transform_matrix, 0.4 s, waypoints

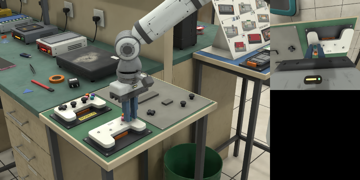R 382 542 45, 0 0 -100, -20 98 0, 17. Camera -395 972 569, 78 -45 -44, -51 -86 -3
matrix: -0.980 -0.199 0.001 0.382 -0.199 0.980 -0.001 0.542 0.000 -0.002 -1.000 0.045; gripper: 0.017

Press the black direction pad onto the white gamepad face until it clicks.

matrix: -0.991 -0.130 0.000 0.392 -0.130 0.991 -0.002 0.517 0.000 -0.002 -1.000 0.062; gripper: 0.038
